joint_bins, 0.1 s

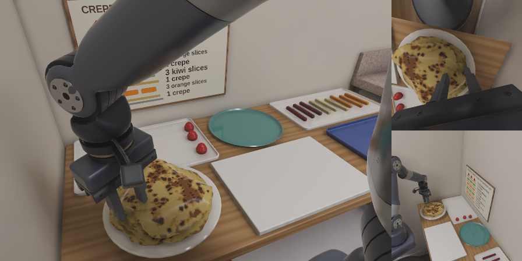R joints -26 24 101 -6 56 20, 402 149 107, 2 -9 -100, -16 98 -9, 35. Torso joints 507. Base. Camera 107 256 437, 64 -55 -53, -65 -76 -1

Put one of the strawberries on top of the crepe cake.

131 125 127 128 132 124 81 128 128 128 128
